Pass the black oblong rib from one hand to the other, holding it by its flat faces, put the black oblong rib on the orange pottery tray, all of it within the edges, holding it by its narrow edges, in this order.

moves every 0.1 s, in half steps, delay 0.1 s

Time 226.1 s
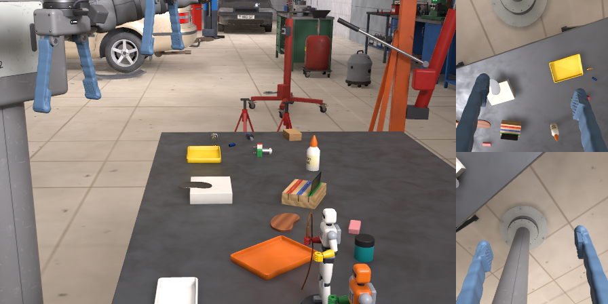C517 R427555504500600500457500410124e371499443 L462539585500600500542500591124e481500662

hold
L511506495498494501500
L529514486497486504500
L552524475496474506500
L574534464495464509500
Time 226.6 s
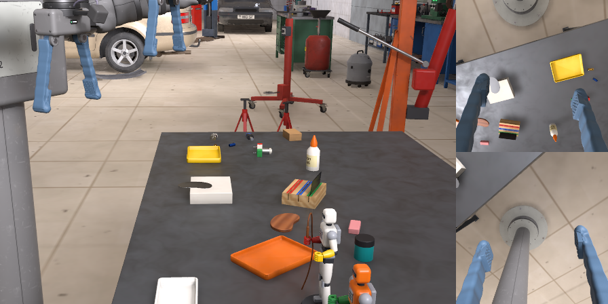C517 R427555504500600500457500410124e371499443 L465540583498600499536502593124e481501662

L588542457495456509500
L595546454493454508500
L599546452493452508500
L599546452493452508500
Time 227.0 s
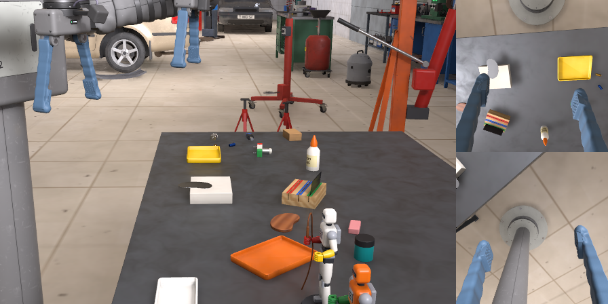C517 R427555504500600500457500410124e371499443 L480547576493600495512506599124e483506659

L601546451493450508500
L600546450493450508500
L600546450493450508500
L600546450493450508500
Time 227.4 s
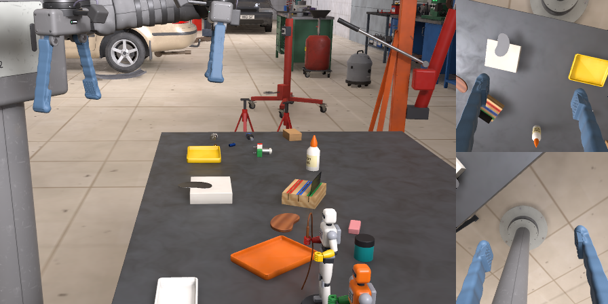C517 R427555504500600500457500410124e371499443 L496555568490599489484509598124e486512654

L601546451493452508500
L601546451493452508500
L601546451492450506500
L600546450492450506500
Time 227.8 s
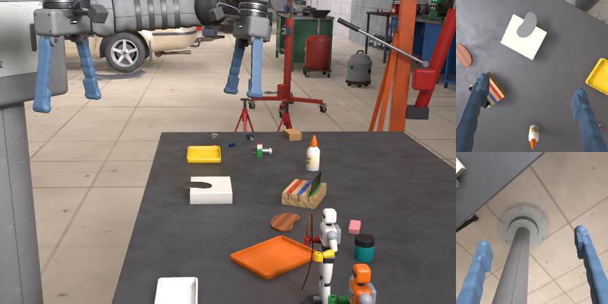C517 R427555504500600500457500410124e371499443 L510561561488598484461510591124e488515648

L600546450490450507500
L600546450491450509500e510538438
L598550450491450509500e507538432
L596552450493450508460e506536424
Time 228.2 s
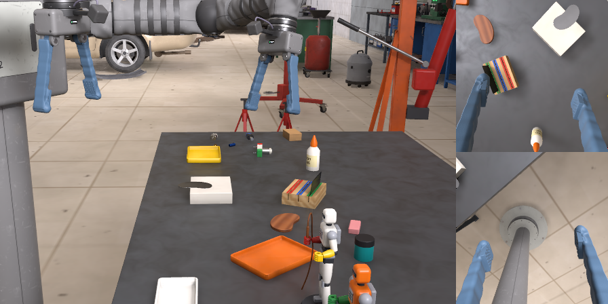C517 R427555504500600500457500410124e371499443 L528570552488596475434511574124e490522636

L593558449493452508460
L588564447493452508460
L579570447492452506500
L566578448494454505500
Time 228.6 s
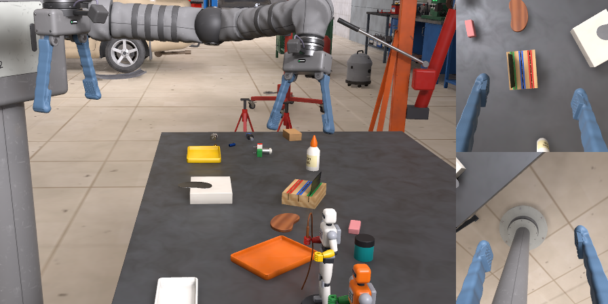C517 R427555504500600500457500410124e371499443 L543580544490595469416508554108e490527622

L549576454495464504460
L529570464496478502460
L515550475497490499460
L506528486499496498460
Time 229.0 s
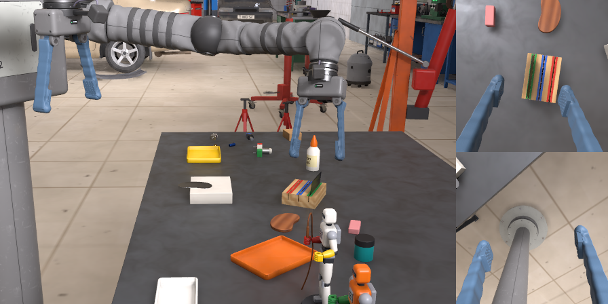C517 R427555504500600500457500410124e371499443 L549591538492594466408507540084e488532612

hold
L500502496500500500462
hold
L500500500
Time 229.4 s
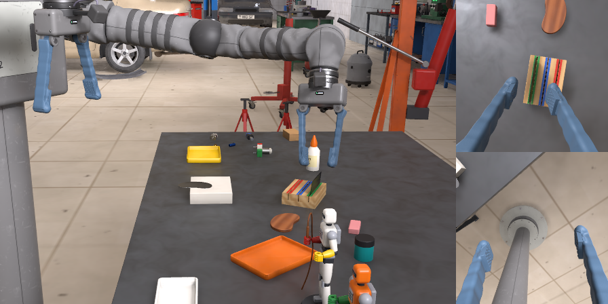C517 R427555504500600500457500410124e371499443 L549593537493594466408508539044e488533611

hold
hold
L496514495
L493528490
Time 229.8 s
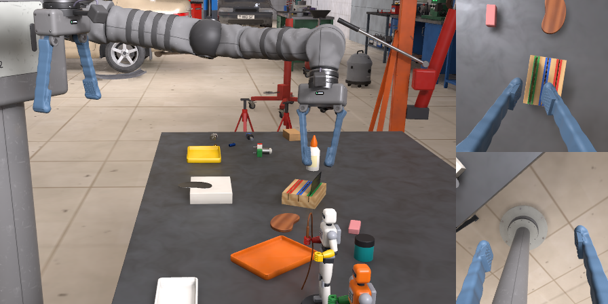C517 R427555504500600500457500410124e371499443 L549593537493594466408508539030e488533611

L489540487
L490542485500500500488
L494538487
L497530488
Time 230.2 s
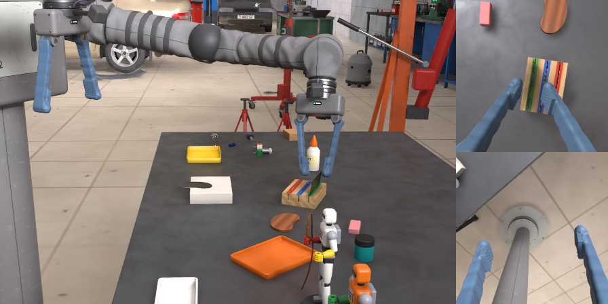C517 R427555504500600500457500410124e371499443 L548599535493594466408508539030e487535610

L497520493
hold
hold
L500500500499500498482
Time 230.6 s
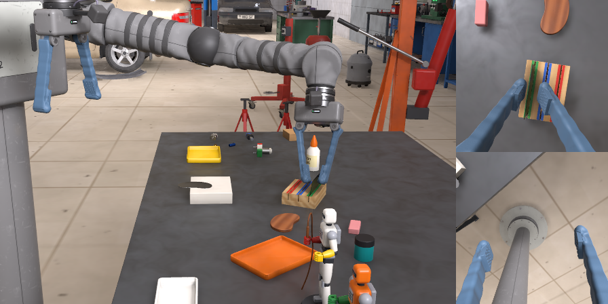C517 R427555504500600500457500410124e371499443 L547602534493594466408508539018e487537609

hold
hold
hold
hold
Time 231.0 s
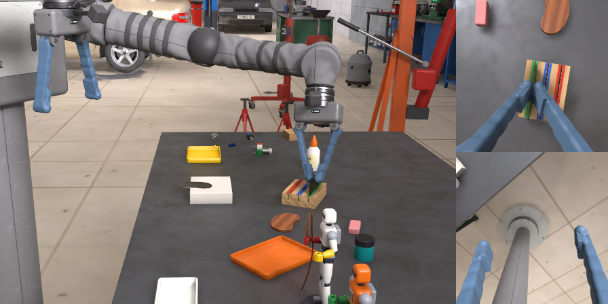C517 R427555504500600500457500410124e371499443 L547602534494594465408508539000e487538609

hold
R519502502499496494500 L500480500
R540506505498490487500 L496460502501498502500
R567512510499482479500 L491436500502492513500
R587514514498476472500 L484424499502484523500
R600516514497474466500 L470422492503478534500
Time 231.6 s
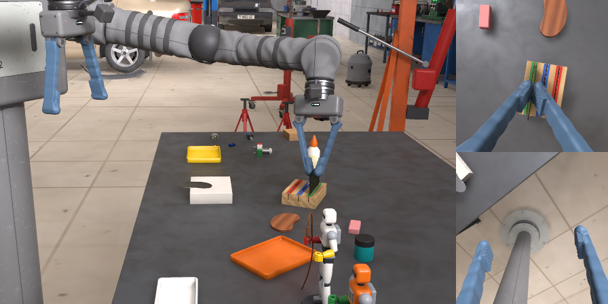C517 R432555504505600500462502408124e373499444 L547597534493594465408507538000e487535610

R605518516496472464500 L455426486503476539500
R605518516495472462500 L439442480504474540500
R606520518497472461500 L427456473504474540500
R606520518498472463500 L418472468505472542500
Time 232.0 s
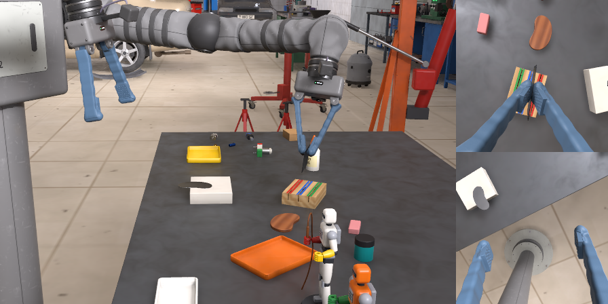C517 R451559507526597500479505402124e379504446 L539584531477591465404485524000e487528605

R606522518498472463500 L415480467505474542500
R606524518498472463500 L415488466503472543500
R604526519497472461500 L415488466503474543500e499538512
R602528518497472461500e518564505 L415488466502472541500e499544516
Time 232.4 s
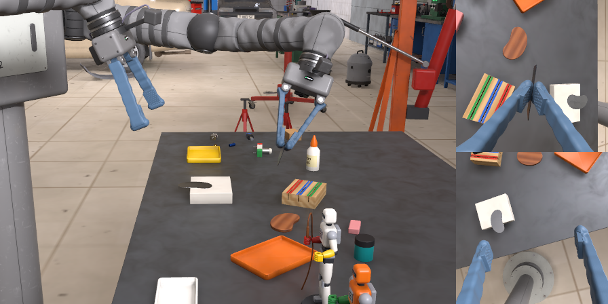C517 R468562510544590504496507400124e383511447 L526581526463585463407463508000e487531606

R602530518497472461480e516570506 L414488464502474541500
R597534518497472461500 L416490463502472541500
R593538517496474464500e512560507 L416490465502474541500
R576538515498478468500e510542506 L424490468503476539500
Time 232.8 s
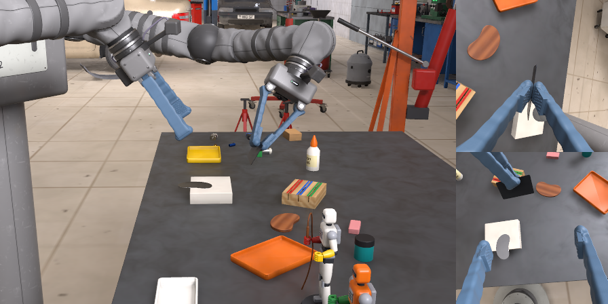C517 R484567512560580510512504401124e386521448 L512579520451576457418443494000e487539609

R560534513499482474500 L434490474503480534500
R536522509 L456492483502486523500
R518512505500494491500 L476496492500492513500
L492498497
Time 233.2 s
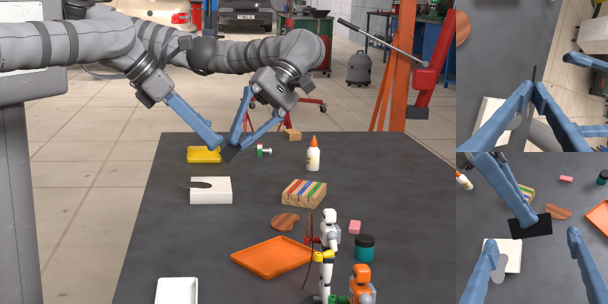C517 R494572514568572516522500402104e387525449 L502578516443567453430430484000e486544611

hold
hold
hold
hold
hold
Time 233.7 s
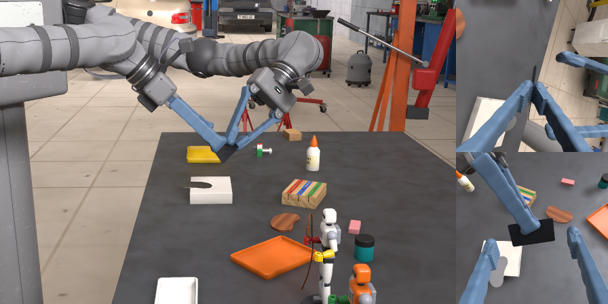C517 R494573514569571516523500403104e386526449 L501578516443566452431429484000e485545611

R515516504
R529532508500500500488e521506516
R536542509
R533536509500502500500
R522524505
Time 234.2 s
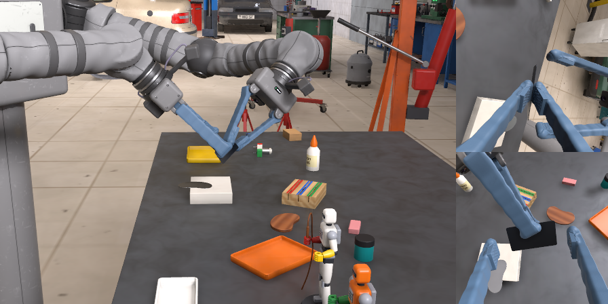C517 R498577516569571516523500403104e390527452 L501578516443566452431429484000e485545611

hold
R504504500500500500500
R500500500500500500484
hold
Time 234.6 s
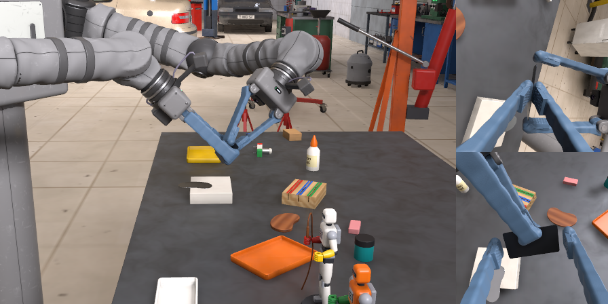C517 R500580516569571516522500402087e391528453 L501578516443566452431429484000e485545611

hold
hold
R500500500500500500496
hold
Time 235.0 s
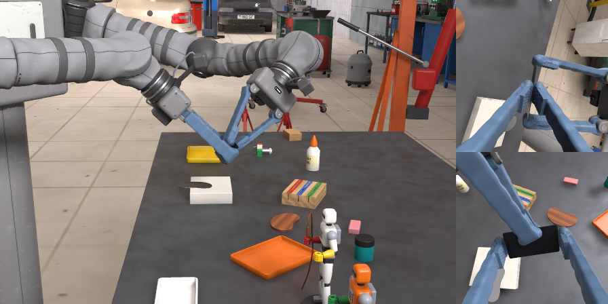C517 R500580516569571516522500402079e391528453 L501577516443566452431429484000e485545611

hold
L500500500500500500518
hold
hold
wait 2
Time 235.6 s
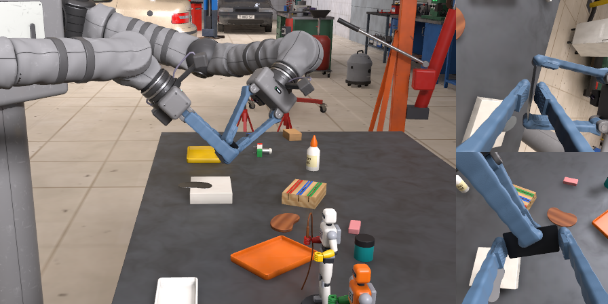C517 R500580516569571516522500402079e391528453 L501578516443566452431429484024e485545611

hold
L510490506
L525472519
R504502494501504502500 L542452535
R507506483502510504500 L554436547
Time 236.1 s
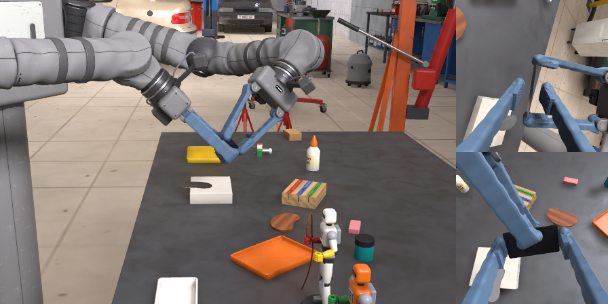C517 R500580516569571516522500402079e391528453 L503575517443566452431429484024e486542612

R514510464503520505500 L557432548500500500526
R523514447503530507500 L553436546
R528518433503538510500 L541452534
R531522425503542512500
